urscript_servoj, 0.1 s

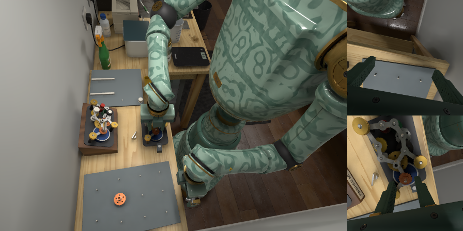R joints 58 2 -93 80 85 -97 30, 358 52 92, 0 0 -100, -99 16 0, 36. L joints -7 7 2 118 61 -140 51, 298 278 92, 0 1 -100, 9 100 1, 110. Torso joints 462. Base. Camera 449 394 731, -22 -50 -84, -97 23 12
servoj([1.0057, 0.0388, -1.6178, 1.3977, 1.4848, -1.6871, 0.5222]) # right
rq_move(173) # right
servoj([-0.1158, 0.1254, 0.0308, 2.0666, 1.0709, -2.4452, 0.8823]) # left
rq_move(0) # left
set_torso([0.462])
set_base([0.000, 0.000, 0.0000])

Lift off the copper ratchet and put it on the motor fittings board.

servoj([1.0049, 0.0416, -1.6178, 1.4004, 1.4812, -1.6851, 0.5289]) # right
